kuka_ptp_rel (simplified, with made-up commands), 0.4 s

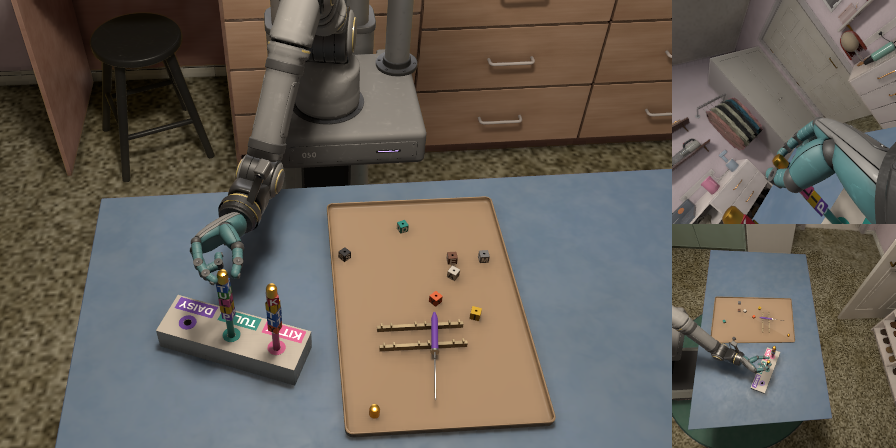R joints 11 34 -11 111 2 -53 93, 626 -184 1018, 96 26 -3, 26 -96 1, 10, tips 13 24 104, 13 55 105, 6 37 58. Torso joints 515. Base. Camera 1356 -87 1852, -70 6 -71, 8 100 0

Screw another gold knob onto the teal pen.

PTP_REL {A1 13.40, A2 16.19, A3 -0.70, A4 -29.63, A5 -48.23, A6 -17.39, A7 33.07}
GRIP(9.9)
SET_middle({middle_x -0.9, middle_y -0.4, middle_z 3.6})
